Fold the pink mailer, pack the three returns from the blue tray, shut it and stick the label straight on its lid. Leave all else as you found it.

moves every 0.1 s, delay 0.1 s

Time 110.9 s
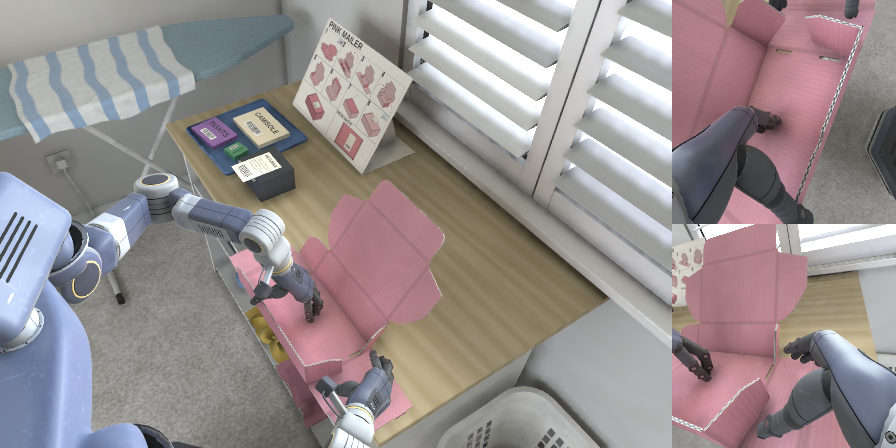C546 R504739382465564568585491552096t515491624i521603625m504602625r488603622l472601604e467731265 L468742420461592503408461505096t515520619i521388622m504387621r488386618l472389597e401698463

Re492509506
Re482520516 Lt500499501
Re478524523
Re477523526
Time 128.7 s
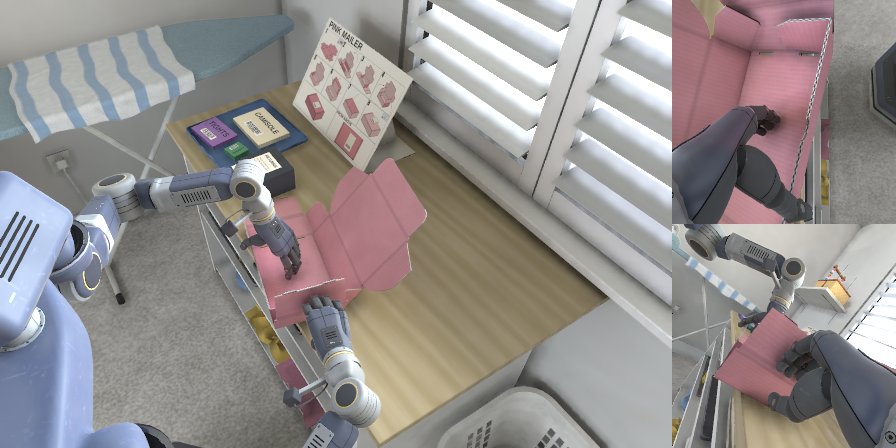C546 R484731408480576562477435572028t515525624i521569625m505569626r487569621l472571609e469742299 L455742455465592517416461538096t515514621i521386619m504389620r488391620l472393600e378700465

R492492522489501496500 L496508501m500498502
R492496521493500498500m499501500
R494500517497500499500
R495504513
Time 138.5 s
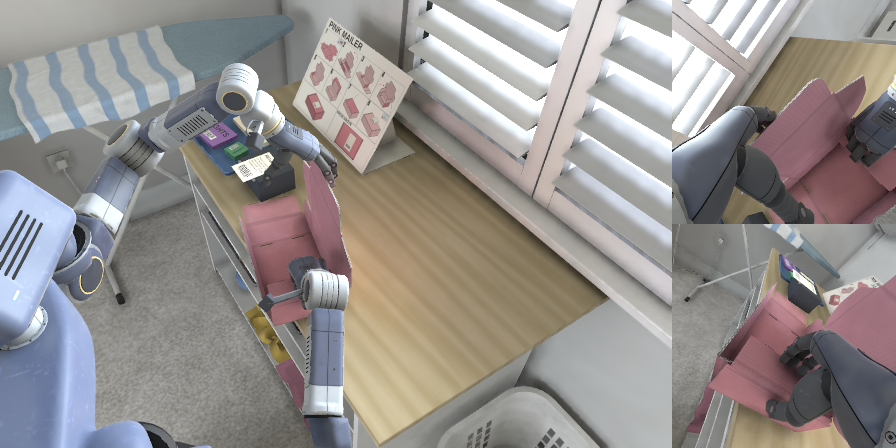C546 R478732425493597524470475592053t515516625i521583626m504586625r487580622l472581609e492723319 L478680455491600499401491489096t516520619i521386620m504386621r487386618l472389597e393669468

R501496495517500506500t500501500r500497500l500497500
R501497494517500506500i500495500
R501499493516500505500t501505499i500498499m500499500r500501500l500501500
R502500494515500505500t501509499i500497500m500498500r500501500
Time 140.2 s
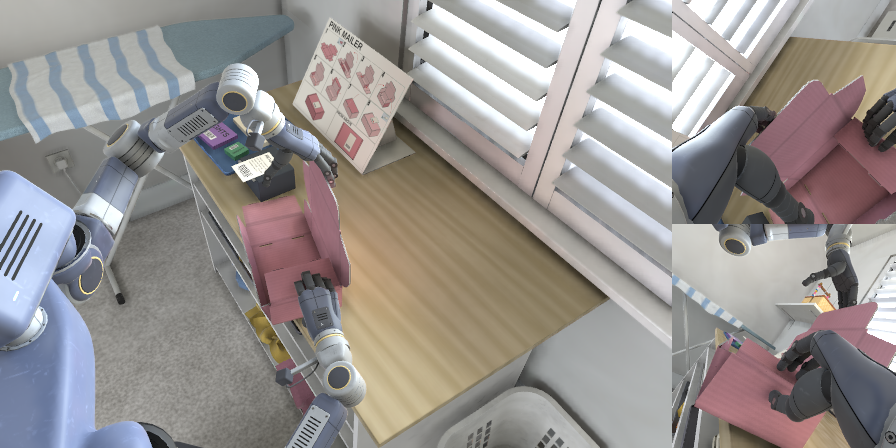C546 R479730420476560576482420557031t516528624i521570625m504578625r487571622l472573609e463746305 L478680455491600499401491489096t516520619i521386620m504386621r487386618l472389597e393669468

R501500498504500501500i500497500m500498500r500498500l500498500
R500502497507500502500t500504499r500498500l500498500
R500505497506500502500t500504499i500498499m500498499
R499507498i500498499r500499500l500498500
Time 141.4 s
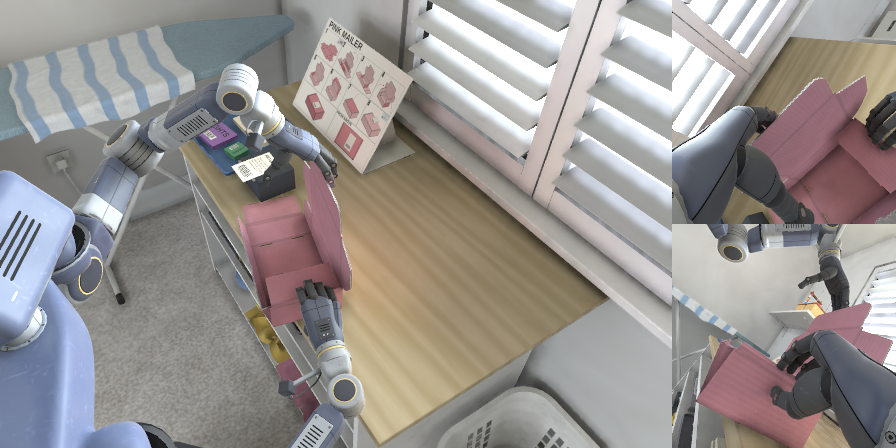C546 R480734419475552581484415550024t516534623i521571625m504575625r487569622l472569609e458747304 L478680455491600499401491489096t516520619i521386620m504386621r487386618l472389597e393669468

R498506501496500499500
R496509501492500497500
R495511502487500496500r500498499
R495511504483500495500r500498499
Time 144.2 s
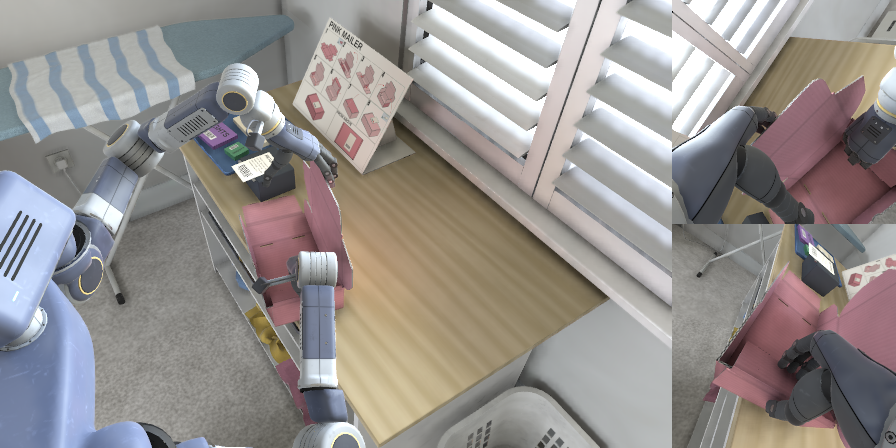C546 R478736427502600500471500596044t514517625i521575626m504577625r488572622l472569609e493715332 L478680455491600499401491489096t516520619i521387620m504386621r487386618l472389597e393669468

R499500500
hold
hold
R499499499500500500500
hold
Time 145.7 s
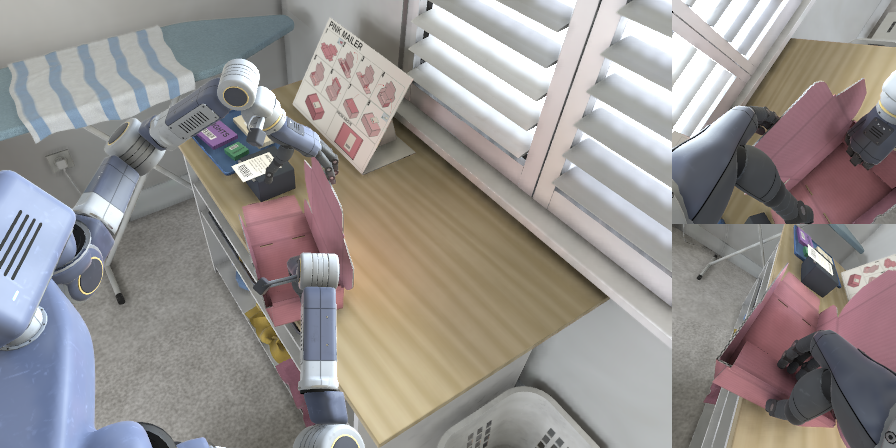C546 R478736426500600499471501596042t515517625i521573626m504575624r488571622l472569609e493715332 L480675455491600499401491489096t516512622i521389620m504389622r487389619l472392599e396666467

R498503500497500502500 L500485500t500472504i500513504m500508502l500502502
R498503500498500502500 L494492498499502497500t500510499i501497500m500501502r500504501l500503502
R499503500498500503500 L487497495499504495500i500498502m500499502r500505501l500504503
R499503500497500503500i500494499m500499500 L480500493499505494500t500517498i500500502m500502502
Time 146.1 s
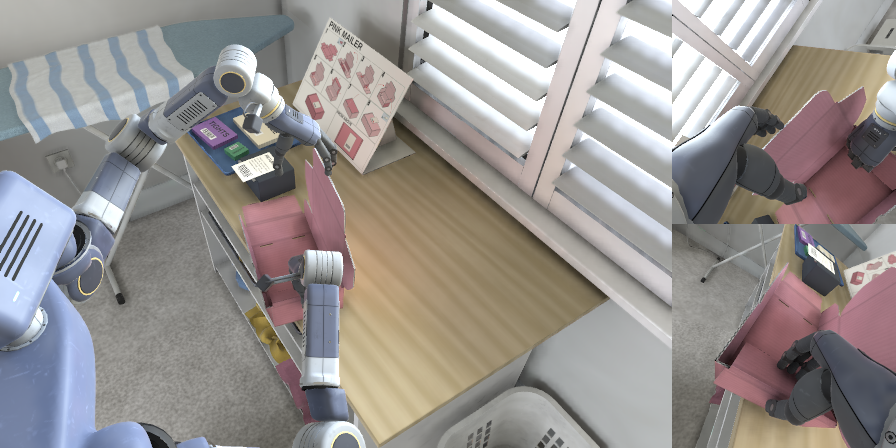C546 R478736427497600498471501596042t515517625i521572626m504575624r488571621l472569609e493714333 L478671454495600498400495492096t515507624i521393623m504393624r487394621l472396602e394666468

R498503500497500503500 L477502492498505493500t500502500i500503502m500503501r500506501e475517505
R498503500497500503500 L475504491498505493500t500497501i500503501m500506500l501502501
R498503499497500503500i499496499 L474505490498505493500t500495501i500505501r500505500l501503502
L475506490498506493500t499494500i500505500m500505500r500503500l500501501
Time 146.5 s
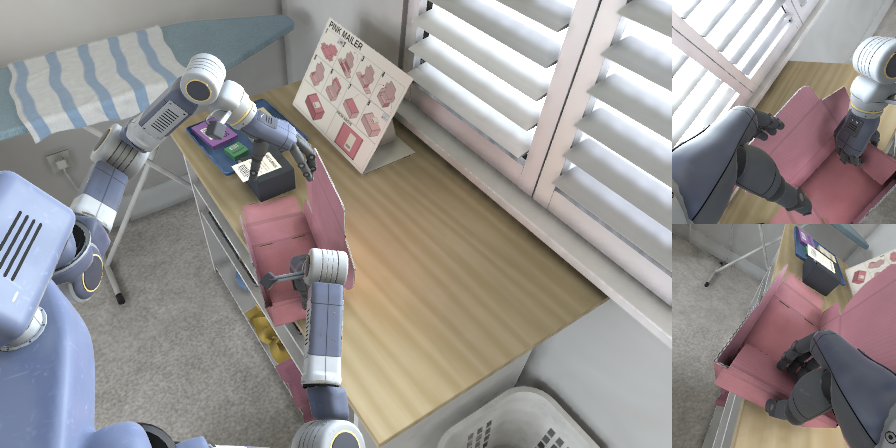C546 R478736427493600497471501596041t515517625i521571626m504575624r487572621l472569609e493714333 L467673450506600496400506500094t516508624i521399626m504399625r487400622l472399604e382675470

L476508491498506493500t500492502i500504501m500502501r500504500l500504502
R498504500 L479511490497506493500t500476502i500511502m500507501r500504500l500505502
L483514489497506492500t500497500i500503500m500505500r500504500l500502501
L487518487498507491500t500505498i500499499r500504500e484536491
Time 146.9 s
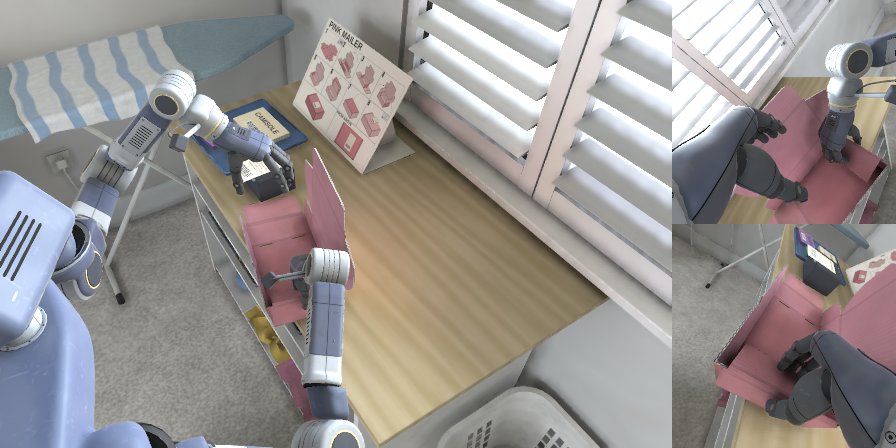C546 R478736427493600496471501596041t515517625i521571625m504575624r487572621l472569609e493714333 L458677446517598491402518509069t515491627i521409627m504406626r487405622l472403606e374689468

L490522485498508491500t500509497i500501498m500504499r500505500l500505502e485539488
L492526483497507491500t500502499i500501499m500504500e488543484
L494528483497507491500t500497500i500503500m500505500r500505500l501507503e490545480
L495529483498507491500t500495500i500505500m500504500
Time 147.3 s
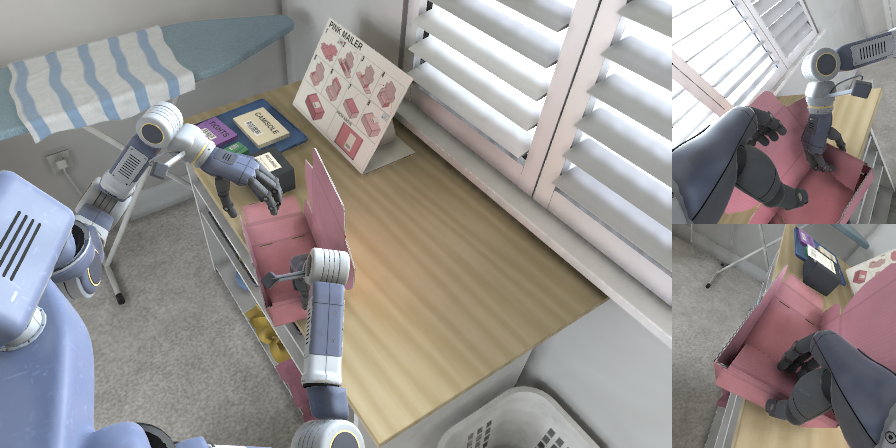C546 R478736427493600496471501596041t515517625i521571625m504575624r487572621l472569609e493714333 L455689439530594485407532519075t515499624i521408625m504410625r487411622l472408608e367708461

L496529483498507491500i500504500m500505500r500505500l500505501
L497530483497508491500t500496500i500504500m500504500
L497531483497508491500t500495500i500504500m500505500r500505500l500504500
L498530483498507491500i500504500m500504500l500503500
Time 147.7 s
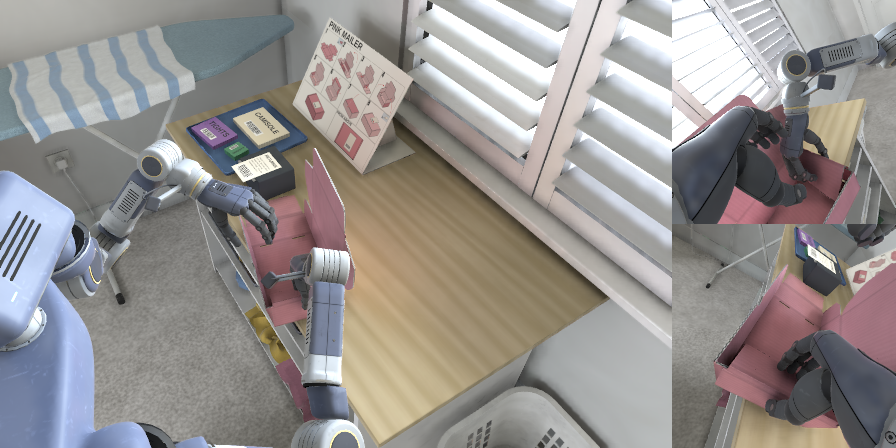C546 R478736427493600496471502596041t515517625i521571625m504575624r487572621l472569609e493714333 L454702431541588477416546527063t515493624i521414626m504416625r487416622l472414609e364729445

L499528484498507492500t500496500i500504500m500505500r500505500l500504500
L500524486498506493500t500496500i500504500m500504500l500504500
L500519489499504495500t500495500i500505500m500505500r500505500l500504500e501518469
L500515490499503496500t500496500i500505500m500504500l500503500e501512475
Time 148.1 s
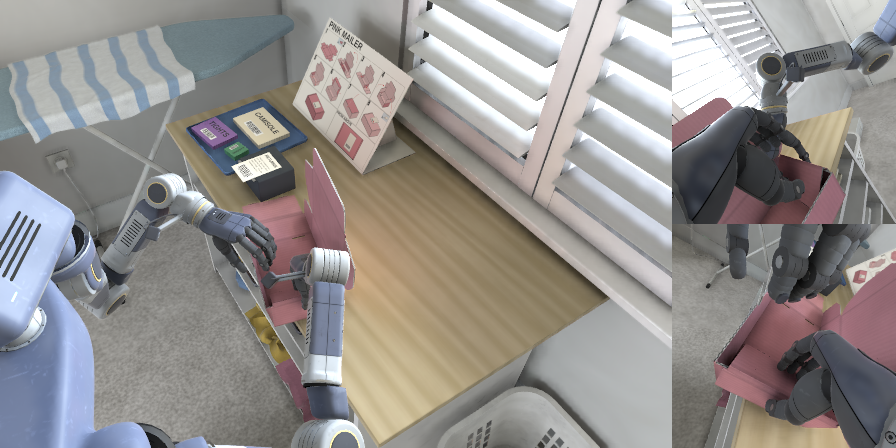C546 R478736427493600496471501596041t515517625i521571625m504575624r487572621l472569609e493714333 L455712425548582471424556533052t515488624i521420626m504422625r487421622l473420609e365741427

L500514490499503496500t500496500i500505500m500505500r500505500l500504500e503511477
L501514490499503497500t500496500i500505500l500504500e505511477
L501514491499503497500t500496500i500505500m500505500r500505500l500504500e506509477
L501514492499503497500t500495500i500506500l500504500
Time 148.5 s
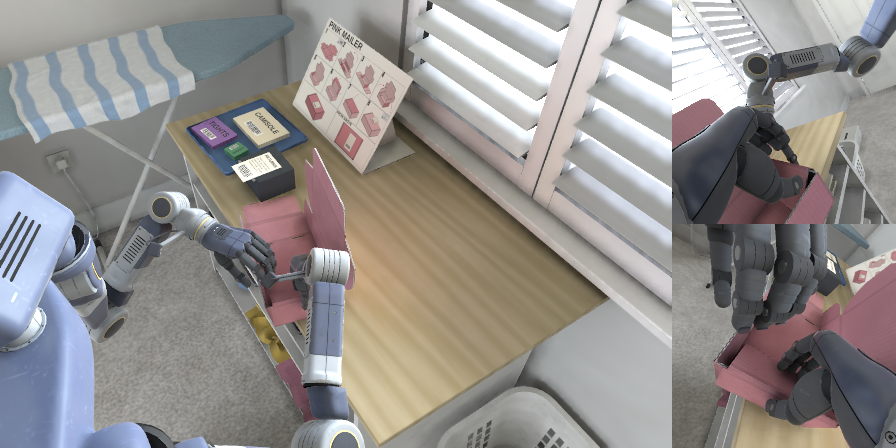C546 R478736427493600496471502596041t515517625i521571625m504575624r487572621l472569609e493714334 L455719420552579467429561535041t515483624i521426626m504427625r488427622l472425609e367746416

L501514493499502497500t500495500i500506500m500504500r500504500l500504500
L501516494500502498500t500495500l500503500
Rt500518497i500497500 L502518496500502498500t500495500
L504518498t500492499i500504499m500502500
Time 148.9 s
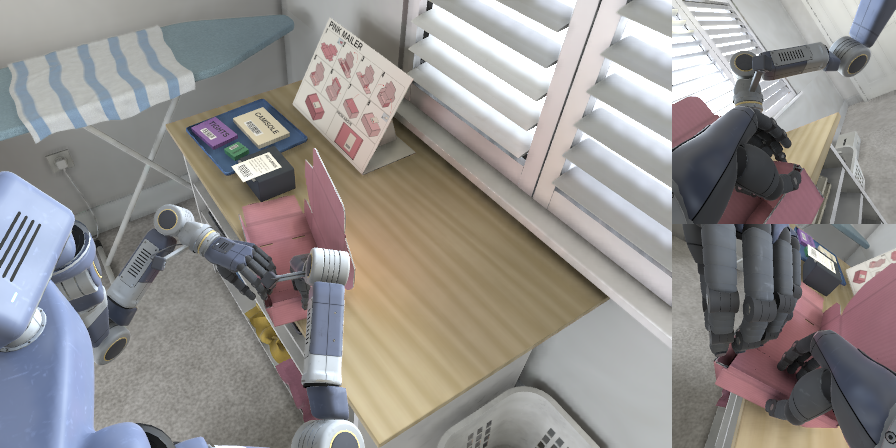C546 R478736427493600496471501596041t515517625i521571625m504575624r487572621l472569609e493714334 L456726418554577465433564537030t516477625i521432626m504431625r488431622l472429609e370749405

L507515499t501487497i500507498m500504499
L509509501t499500500i500499500m499500500
L510503503m500499500
L506500503t498506501
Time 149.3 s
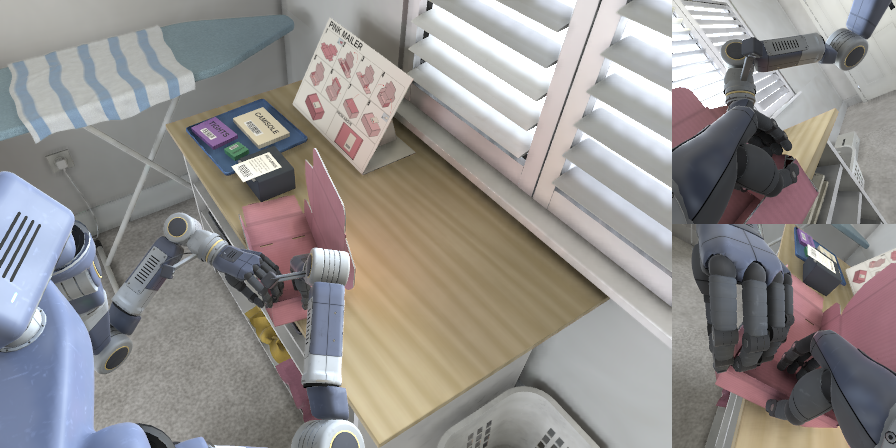C546 R478736427493600496471502596041t514517625i521571626m504575624r487572622l472569609e493714334 L460730418553577464433564537025t518473624i521433625m504433625r488431622l472429609e371750404

Lt496503500m500499500
Lt495502500
Lt494501500
R498503499t502518497 L501501501500500499500t493500500
R498502499 L501505502499502498500
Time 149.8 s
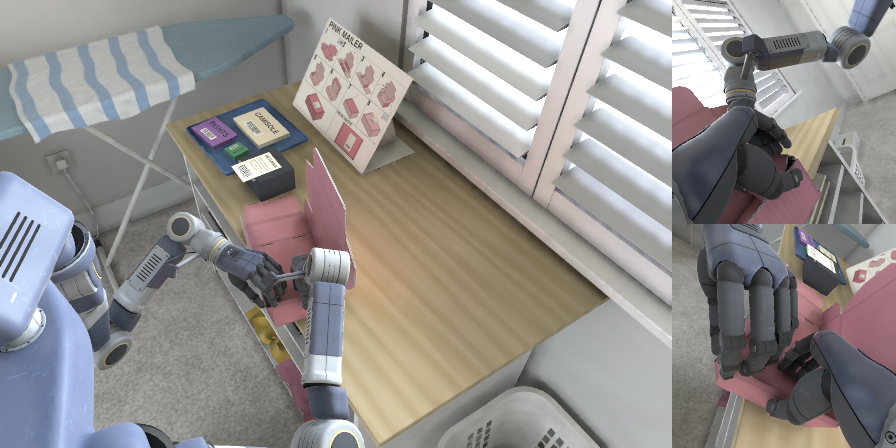C546 R478736426493600496471502596041t514518625i520571626m504575624r487573622l472569609e493714333 L461730418554576464433564537030t518477624i521432625m504432625r488431622l472429609e371750405

R498501499t502517497 L500508503498505497500t493499500
R498499498 L500510503498506496500t493498500
R498498498 L501511502498505496500t495498500i500501500m500501500r500504500l500504500
L502509501t498493499i500503500m500504500r500506500l500506500
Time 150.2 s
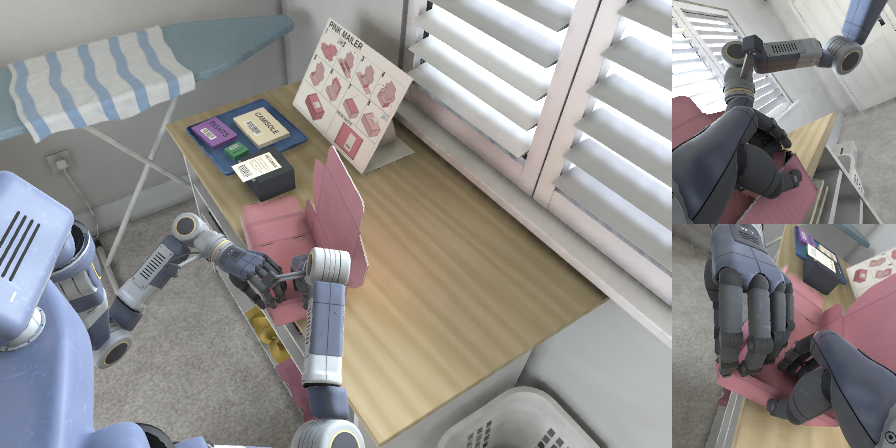C546 R478735426493600495471502596040t513519625i520571626m504575624r487573622l472569609e493714333 L460732418556571457440570540032t517476625i521432625m504427625r488432622l472430609e371749406

Rm500498500 Lt498493498i500504499
Rr501497499
Rt503515498 Lt498494498
R498500500 L502504499t498495499
R498502500 L499496500t498497500i499500500r500498500l500498500
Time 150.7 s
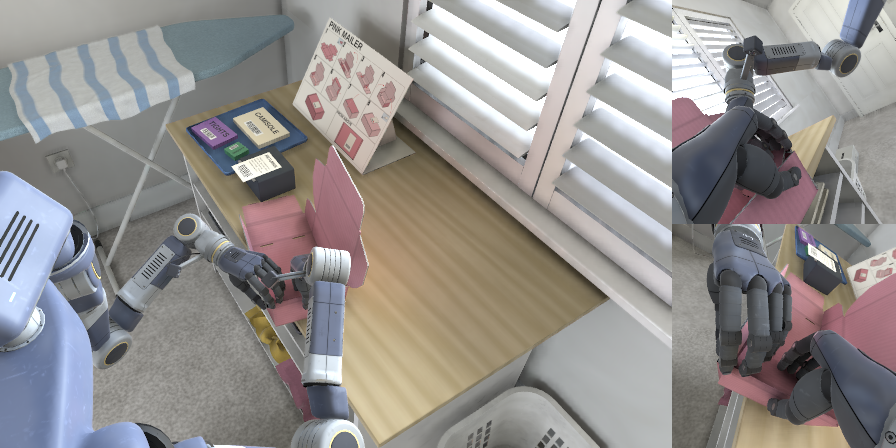C546 R478735426492600495471502596039t513519625i520571626m504576624r488573622l472569609e493714333 L460733419556571457441571540029t518474624i521434625m504426625r488437622l472435609e371749405

R498504500 L495486501t497501500i500496500m500504500r500493500l500494500
Rt504515497r500499500 L491478502t497504500i500494500m501501499r500491500l500492500e492495517
R499503497 L490477504499500501500t497506500i501493501m500496500r500492500l500492500e490494521
R502503491499499500500 L494482512496497506500t499506500i500495501m500496500r500495500l500494500
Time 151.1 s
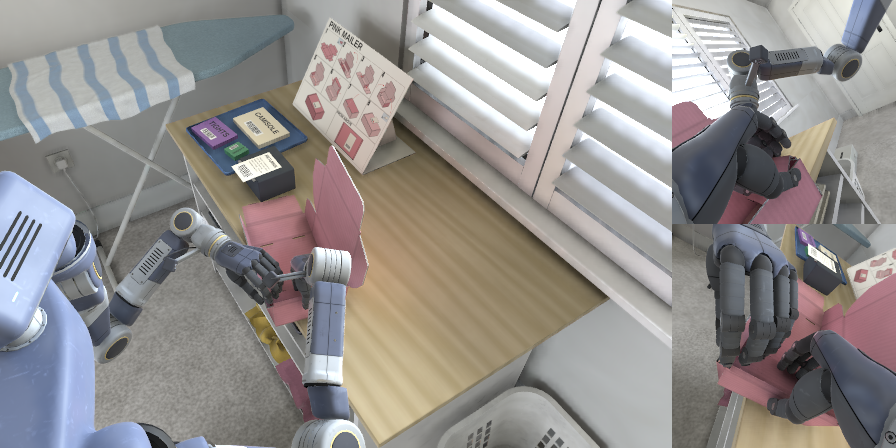C546 R478736426492600495471502596039t514520625i521572626m504576624r488573622l472569609e493714333 L458726420555572457440569540032t515477624i521430625m504429625r488429622l472428610e368748412

R506503485499497500500t504514498m500497500 L499486520494495511500t500505500i500496500m500496500r500496500l500495500
R512503477499496500500 L502488523493494512500i500496500m500496500r500496500l500496500
R515503471499495500500i500493499m500495499 L502489523492494512500t500503500i500496500m500496500r500496500l500496500
R516503469498494500500t501509498 L501491522492494512500t500504500i500496500m500496500r500496500l500496500
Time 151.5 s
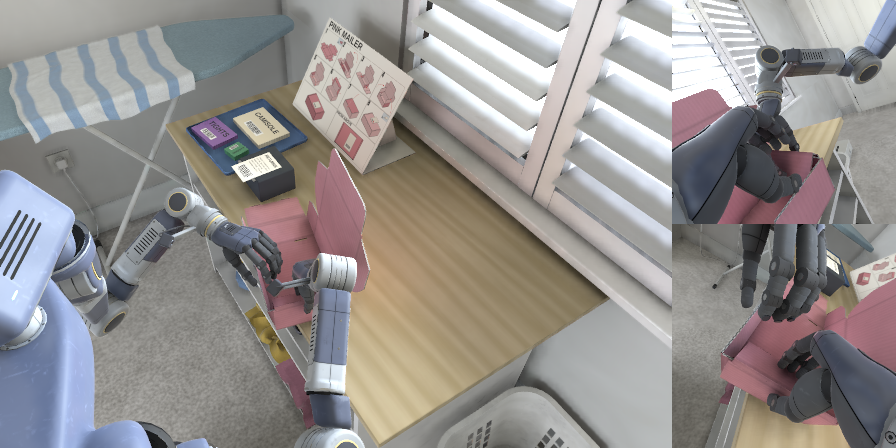C546 R481736419492600496466501594036t516525625i521574626m504578625r488574622l472569609e494717327 L457720429546576454427562529044t515482624i521424625m504424625r487423622l472421610e365742427

R516502470498494500500t500509498i500492499e505502480 L501492523493494512500t500504500i500496500m500496500r500496500l501496500
R516502470499495500500e505501480 L500494524493494512500t500504500i500496500m500496500r500496500l501496500
R516502470499494500500t499509498 L500496523492494512500t500504500i500496500m500496500r500496500l500497500
R515502470498494500500 L500498522492494512500t500504500i500496500m500496500r500496500l500497500
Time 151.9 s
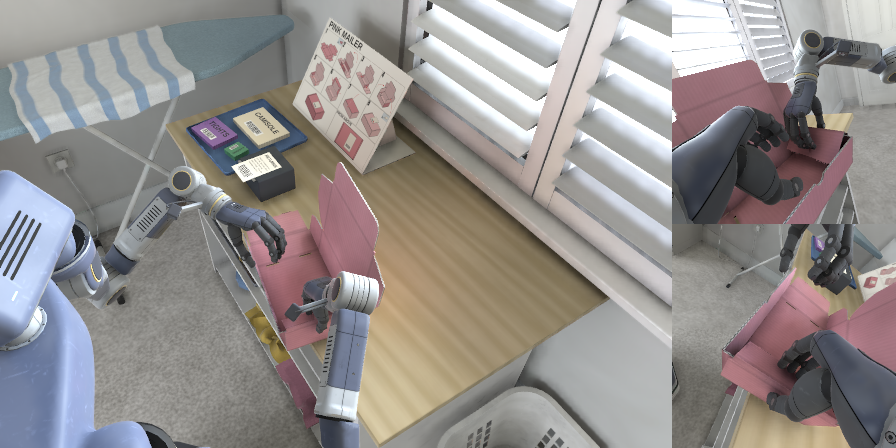C546 R488736407493600495457501590036t517525625i521574626m504577625r488573622l472569609e496718318 L457718439536578448414549515053t515487624i521419625m504419625r487418622l473416610e365734439

R515502472499495500500t498509498 L499499523493494512500t500504500i500496500m500496500r500496500l500497500
R512502477499496499500 L498500523493494512500t500504500i500496500m500496500r500496500l500496499e498482519
R508502484499497499500r500498500 L498502523493494512500t500504500i500496500m500496500r500496500l500497499e498482518
R504502491498498500500 L498503523493494512500t500505500i500496500m500496500r500496500l500497499
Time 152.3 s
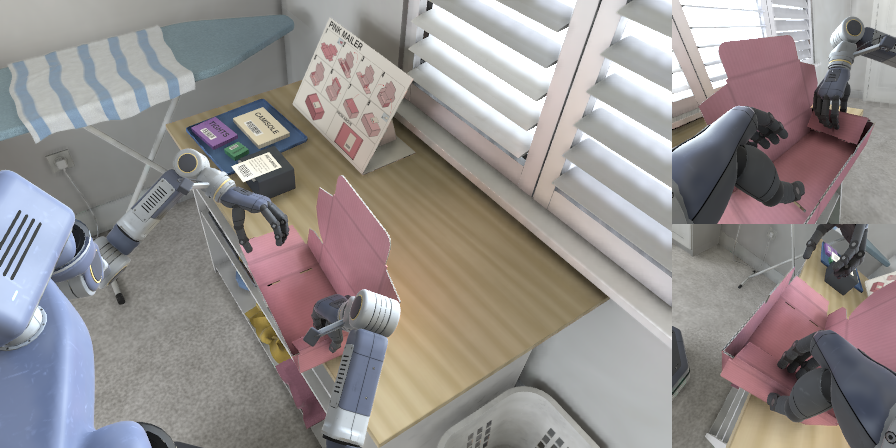C546 R493736397494600494451502587036t516525625i521574626m504577625r488573622l472569609e496719312 L457717450526577442406533502063t515492624i521414626m504414625r487413622l472411609e364727447

L498504523493494512500t500505500i500496500m500496500r500496500l500496499
L498505523493494512500t501505500i500496500m500496500r500496500
L498506522493494512500t501505500i500496500m500496500r500496500l500497499
L497508522493494512500t500504500i500496500m500496500r500496500l500497499
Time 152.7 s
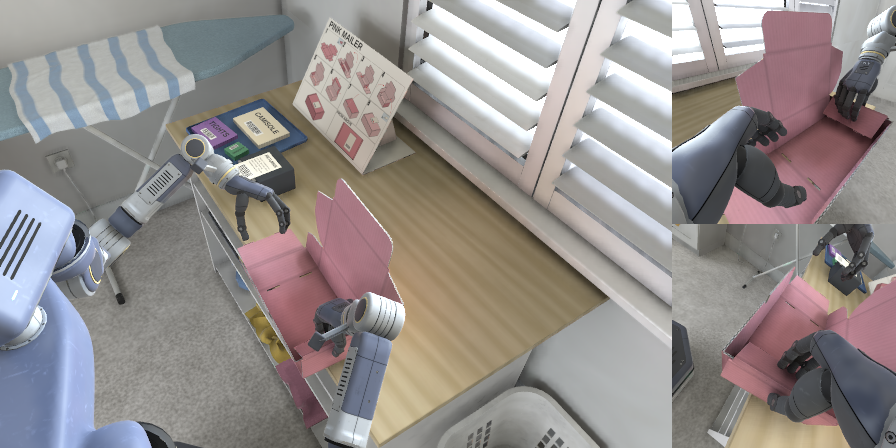C546 R494736396493600494450502587035t516525625i521573626m504576625r488573622l472569609e496719312 L456720460517574435401514490074t515498624i521409626m504408625r487408622l472407608e366720453

L497508520493495511500
L498504512496497507500t500501500
hold
Rt498509498
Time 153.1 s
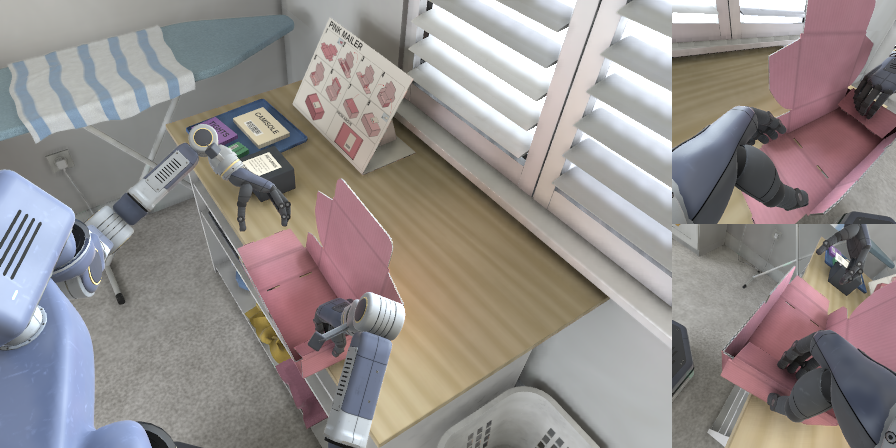C546 R494736396493600494450502586035t516525625i521573626m504576625r488573622l472569609e496719312 L454722467511570430401500484081t515501624i521405626m504405625r487405622l472404607e367717456

hold
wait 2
L501500498
hold
hold
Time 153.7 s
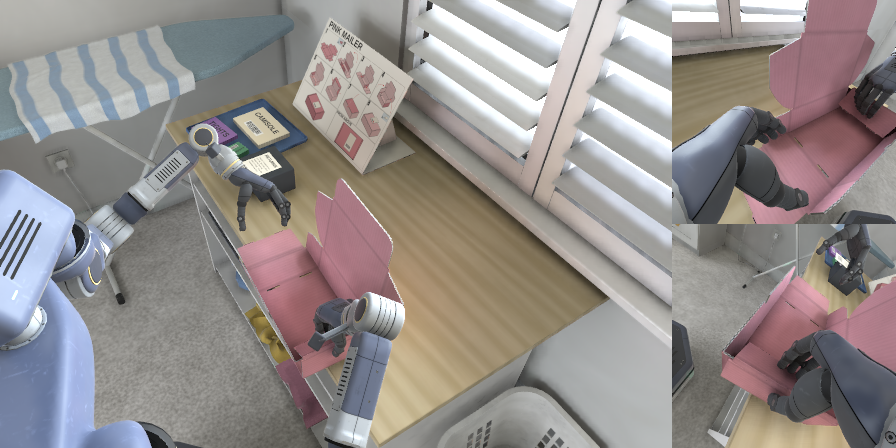C546 R494736396493600494450502587035t515525625i521573626m504576625r488573622l472569609e496719312 L455722467511571430401500484081t515501624i521405626m504405625r487405622l472404607e367717456

R501503497 L502499501t500501500i500499500m500499500r500499500l500499499
R501504497 L511502512500501500500t500502500i500497500m500497500r500497500l500498499
R501506498 L520505523500502500500t500504500i500496500m500496500r500495500l500496498e523482515
R501508498499500500500 L523509524500503500500t500504500i500496500m500496500e527481515
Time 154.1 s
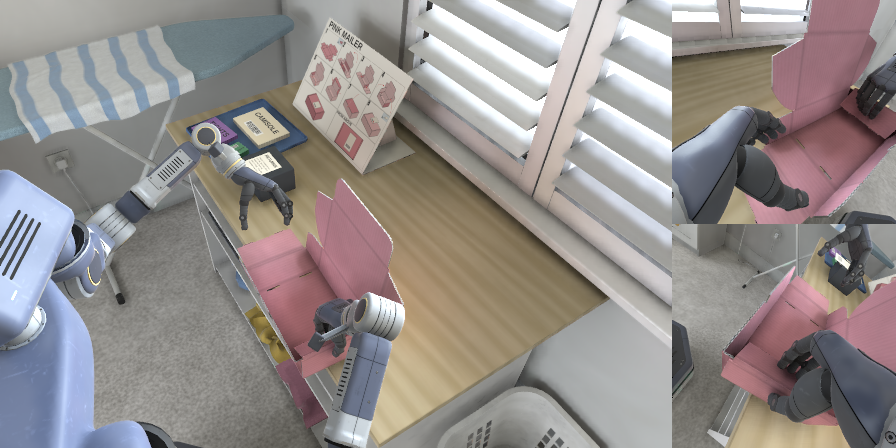C546 R494736396494600494450502587035t515525625i521573626m504576624r488573622l472569609e496719312 L458723471511571430401500485085t515503624i521403626m504403625r487403622l473405607e373713459

R501509497 L522511520t500504500i500497500m500496500r500496500l500495498e528485511
R501510497 L518512514501502500500t500503500i500497500m500496500r500497500l499495498
R501512498 L513513509501503500500t500503499i500497499m500496500r500496500l499495498
Rt501510498i500492499m500499501 L509514502t500503499i500497499m500496500r500496500l500497498
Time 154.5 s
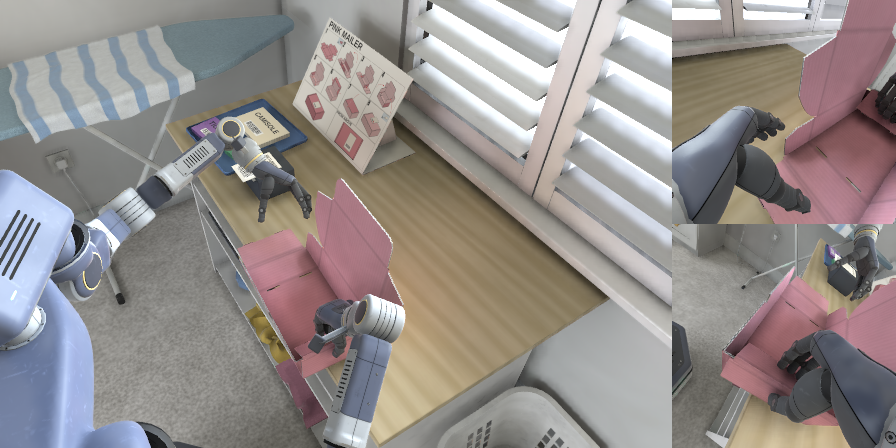C546 R494737396493600495450501587034t515524625i521573626m504575624r488572622l472569609e496720311 L467728479508571430401500489095t515508624i521398625m504398625r487398622l472399604e384708462

R501511497m500500501 L506516496t500504499i500497499m500496500r500496500l500497498
L505518491t500505499i500494498m501496499r500496499l500496498
L505518487t500502500i500496499m501498500r500499499l500498499
L504513486t500504498i500495497m500496498r500496498l500496498
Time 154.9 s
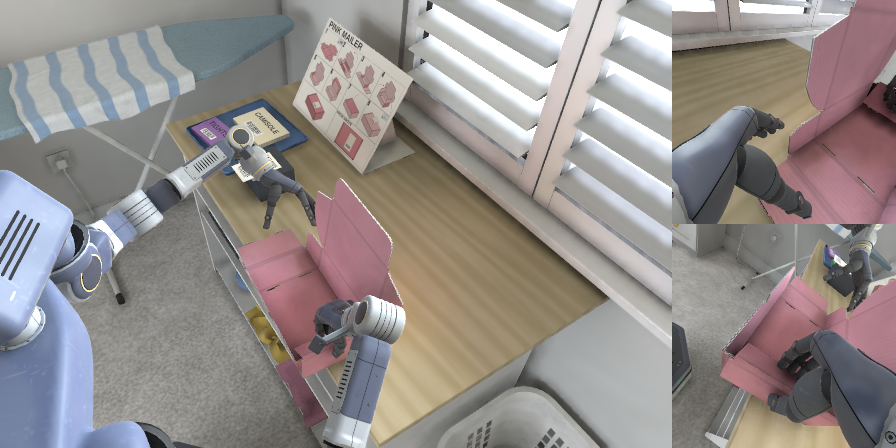C546 R494737396493600496450500587035t515524625i521572626m504575624r488572622l472569609e496720311 L470736477507571430400500490096t515513623i521394624m504393625r487393621l472395601e384712460

L503508488i500496498m500496498r500496498
L498504489t500505497i500494497m500495497r500494497l500496497
L494501489t501501499i500498499m500499499r500499499l500498498
L491499489t500506497i500495497m500495497r500495497l500494496
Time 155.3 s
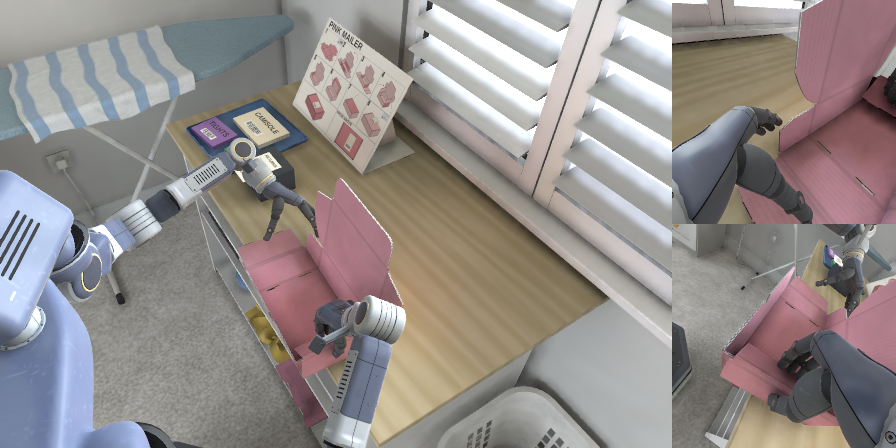C546 R494737396493600496450500587035t515524625i521572626m504575624r488572622l472569609e496720311 L469739472507571430401500490096t515518620i521389622m504388622r487387619l472392600e381716458

L489500489t500500499i500500499m500499500r501500500l499497498e486506496
L490500489t500505496i500494496m500494496r501494496l500495496
L491500489500501499500t498503498i500496498m500497498r500497498l500496496
L490500489t499507496i500492495m500494496r500493495l500495496
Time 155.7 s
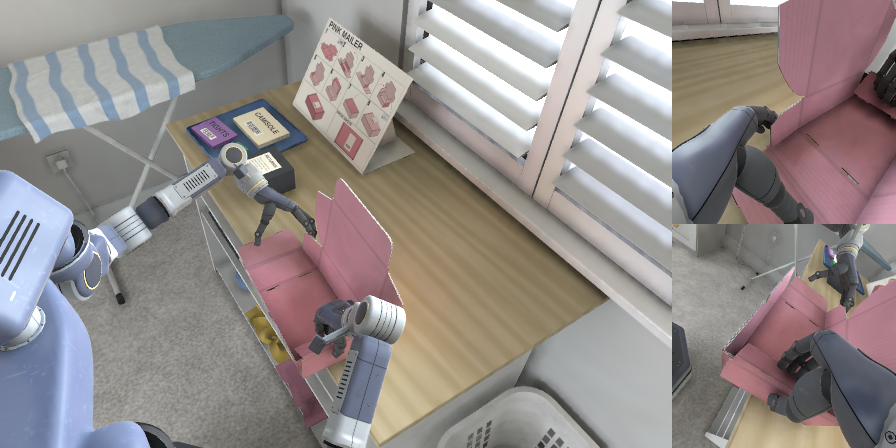C546 R494737396493600496450500587035t515524625i521572626m504575624r488572622l472569609e496720311 L465739468507571430401500490096t515521618i521384618m504384620r488384616l472389598e376720455

L490500489t500505497i500494496m500496497
L491501489500501499500t500506496i500493494m500494496r500494496l499493493
L491501489t501504497i501496496m500497497r500497498
L492501488500498500500t501505496i502495494m500495495r500495496l499495495
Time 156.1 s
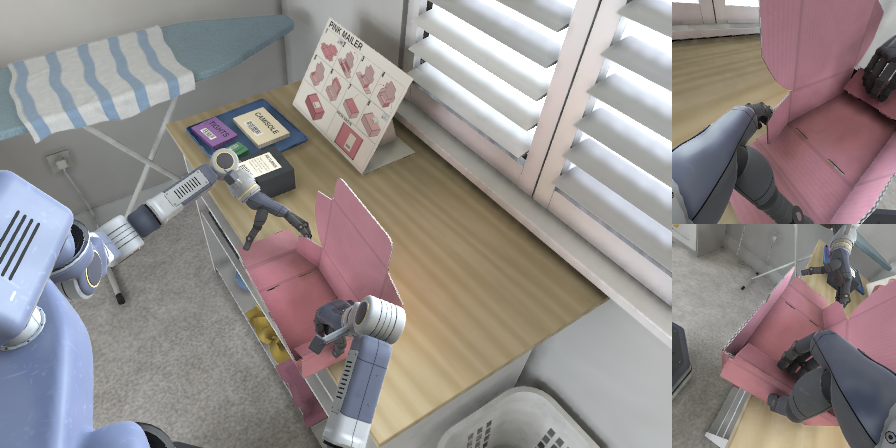C546 R494737396493600496450500587035t515524625i521572626m504575624r488572622l472569609e496720311 L460740464508571430400502491096t514528614i520375611m504378615r488377611l472384593e371723452

L493500487500494500500i502496495m500496496r500496496l499496496
L495500486500489500500t500504496i502496495m500495496r500495495l498493493e482514482
L498500485500486500500t500505495i502496496m500495496r500496496l498494493
L504500485500485499500i502498498r500497497l499496495
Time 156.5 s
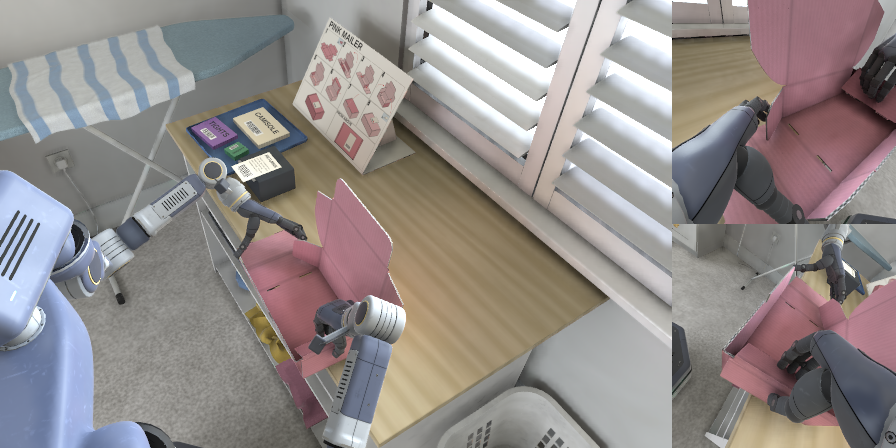C546 R494737396493600496450500587035t515524625i521572626m504575624r488572622l472569609e496720311 L458740458516571431402501478096t515533609i521368604m504372610r487371606l471379588e364730444

L510499486500484499500t500502498i502500500l499497496
L517498487500485500500i502501502
L522498486500487501500t505500500i500502502
L520499484499492501500t506500500i499503503
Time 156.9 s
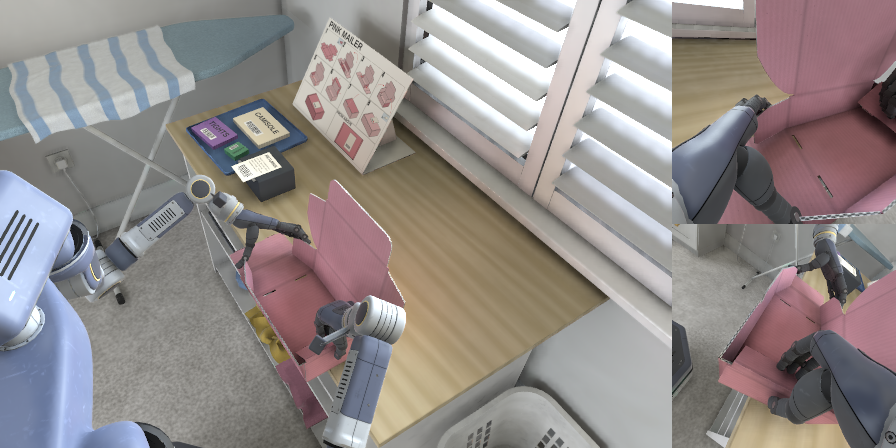C546 R494737395493600495450501586036t513521625i521569626m504575625r488573622l472569609e496720311 L463740453532571437410502456096t511536606i523367604m504369608r487369604l470376585e363735437

Rr499499500 L514499483499496501500t504499501i499503503r500502502l500500501
R500505499 L507499491t501496504i499504504m500502501r500506505l501503504
R500501499 L501499499t500495504e498498502
R499497500 L499499502i500503502r500502502l501501502
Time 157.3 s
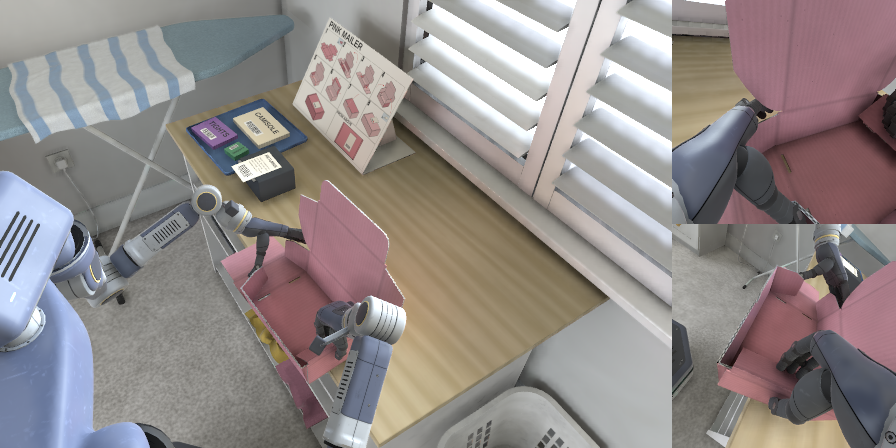C546 R494737395493600494449502586036t512521625i521570626m504576625r488574622l472569609e496720312 L468739448534571438412500452096t515535608i521372608m504370608r487373608l470378587e364736436

R499495499 L498498503t500495503i500503501m500502501r500502502l500501501
R499495499t502514498i499494499m500498500 L497498503t500496503i500502501m500502501
Rt502515497i499493498r500497499 L497498502t500496503i500502501m500502501
Rt501513497i500491498 L498499501t501495503i500502502m500502501r500501501l500500499
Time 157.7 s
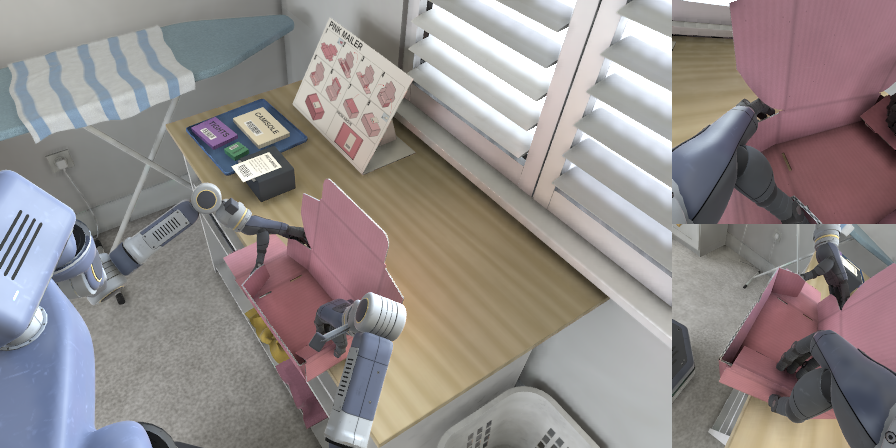C546 R494735395493600493450502586033t514525625i521570626m504575625r487573622l472569609e496719312 L467739450534571438413500452096t514530611i521375610m504373610r488376610l471381591e363735437

Rt501514497m500497500 Lt501495504i500503503m500502502
Rt501515496m500497499 Lt501495504i500503503m500502502l500499499
R499499499500500500500m500498499 Lt501494504i500504502m500502502
Rt500512497i499494498 Lt501492504i500504502m500504502
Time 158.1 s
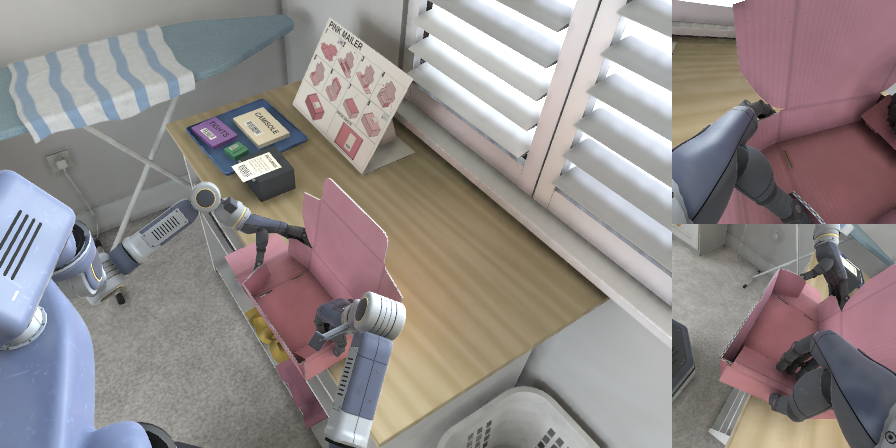C546 R494735395493600493450502587031t514526625i521569626m504574625r487572621l472569609e496719312 L467738450534571438412500452096t515525615i521378613m504375612r488377611l472382592e363735437

R500500499t500510498i499495499m500499500 Lt501491504i500505502m500504502
Rt500509498i500494498 Lt501491504i500505503m500504502r500504503l500503503
Rt500510498i500493499 Lt501492503m500503502r500505504
Lt501492503i500505503m500503502l500503503
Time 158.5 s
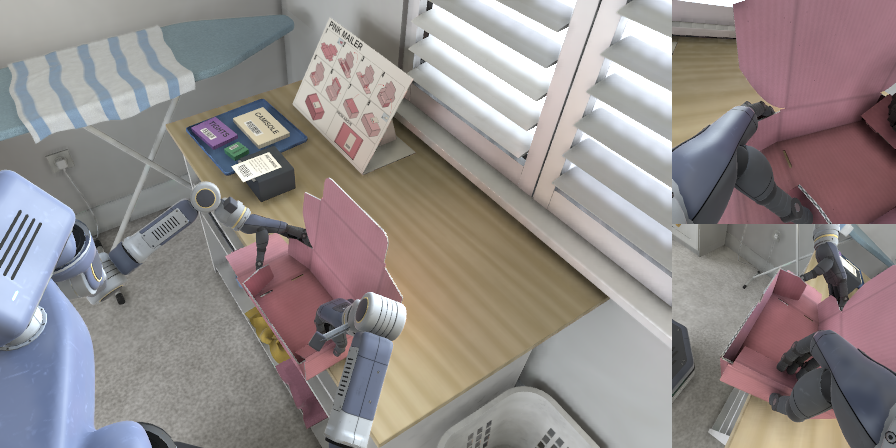C546 R494735395493600494450502587031t514525625i521569625m504574625r487572621l472569609e496719312 L467738451534571438413500452096t515517619i521383615m504380614r488379613l471383592e363735437

Lm500502502r500503502l500502502
Rt500510498i500496499 Lt501500500i500502502r500502502l500502502
Rt499508498i500497499m500501500 Lt500504498m500500501r500503502l501503502
Rt499507498 Lm500500501r500503502l501503502
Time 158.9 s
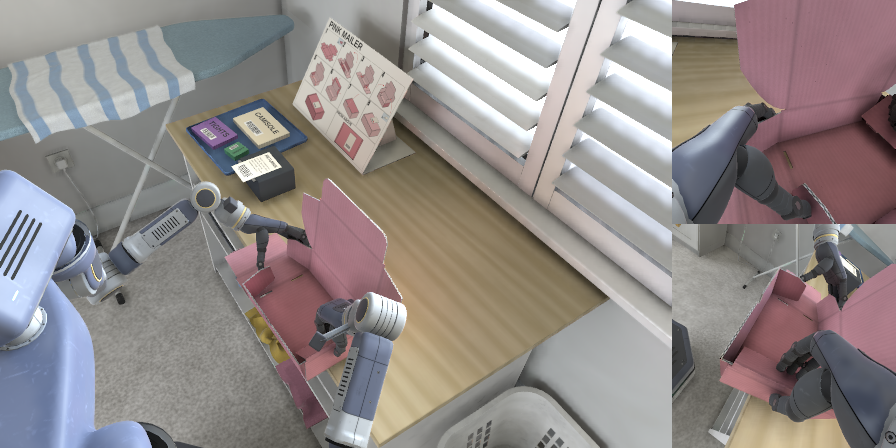C546 R494735395493600493450502587031t513525625i521568625m504574625r487572621l472569609e496719312 L467739451534571438413500451096t515513621i521384617m504382616r488383616l471386595e363735437

Ri500498499r500500501 Lt500504499i500501501m500501502r500503502l500502502
Rt500508498i500496499 Lt501504499i500500501r500503501l500502501
Rt501512498i500494499m500499500r500499500 Lr500502501l500502502
Rt502516496i500492498m500498499r500497499 Lm500501501r500502501
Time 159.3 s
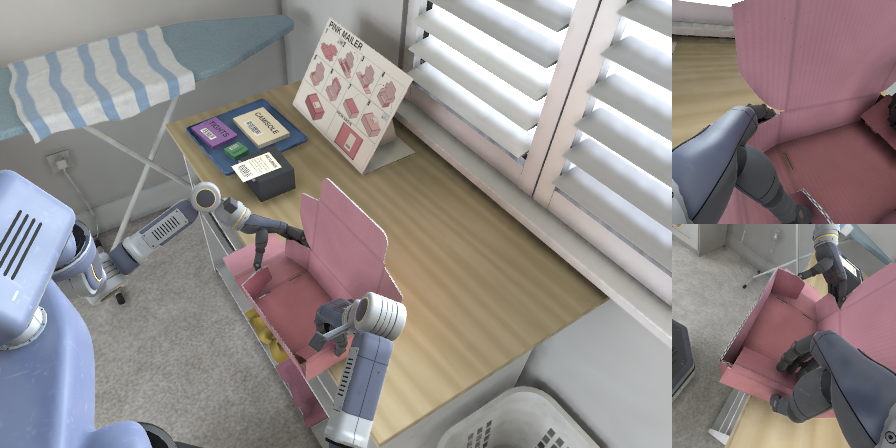C546 R494735395493600494450502587031t512525624i521568625m504575625r487573622l472569609e496719312 L467739450534571438413500452096t514518619i521384618m504383618r488387618l472390598e363735437

Lt501508496i500495496m500495497r500490493l499491492
Rt501513497i499493499m500499500
Rt501511497i499494499 Lt501507496i500496498m500497499r500494496l500495496
Rt501510498i499495499 Lt501504497i500497499m500498499r500497498l499496496
